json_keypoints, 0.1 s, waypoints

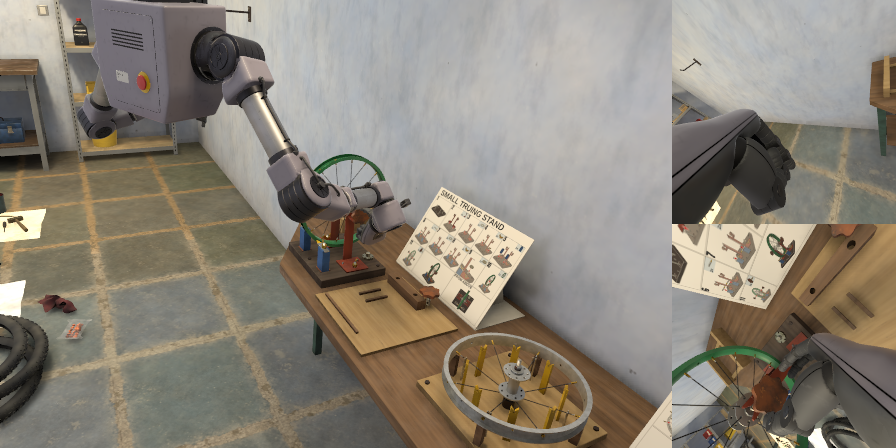R 429 -351 223, 45 90 -1, 23 -12 -97, 59, tips 15 10 125, 24 84 126, 5 83 126, -11 40 66, -27 38 59. L 440 420 361, 0 0 -100, -93 -37 0, 0, tips 21 -44 81, 20 -47 125, 5 -44 74, -11 -40 66, -27 -38 60. Base. Camera -774 -1124 871, 73 54 -42, 61 -79 6
{"right": {"points": [375.0, -458.3, 224.0, 419.7, -346.1, 260.8, 437.3, -355.7, 184.9], "thumb": [15.3, 10.0, 124.6], "index": [23.8, 83.8, 125.6], "middle": [5.0, 83.4, 125.6], "ring": [-11.3, 40.3, 65.8], "little": [-27.1, 38.1, 59.2]}, "left": {"points": [439.2, 420.0, 481.5, 430.5, 416.1, 361.4, 449.0, 423.5, 361.5], "thumb": [20.8, -43.9, 80.6], "index": [20.4, -47.3, 124.6], "middle": [5.0, -43.9, 74.1], "ring": [-11.3, -39.9, 66.1], "little": [-27.1, -37.7, 60.0]}, "base": [0.0, 0.0, 0.000]}

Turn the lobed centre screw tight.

{"right": {"points": [375.1, -458.3, 224.1, 419.8, -346.0, 260.9, 437.4, -355.7, 185.0], "thumb": [44.4, 28.4, 121.5], "index": [25.8, 102.6, 122.1], "middle": [5.0, 93.4, 126.6], "ring": [-11.3, 39.4, 74.3], "little": [-27.2, 37.5, 62.3]}, "left": {"points": [439.4, 420.1, 481.7, 430.1, 416.2, 361.7, 448.7, 423.5, 361.7], "thumb": [20.8, -44.0, 80.7], "index": [20.1, -47.9, 125.0], "middle": [5.0, -43.4, 74.5], "ring": [-11.1, -39.9, 66.0], "little": [-26.8, -37.0, 60.4]}, "base": [0.5, -0.2, 0.000]}
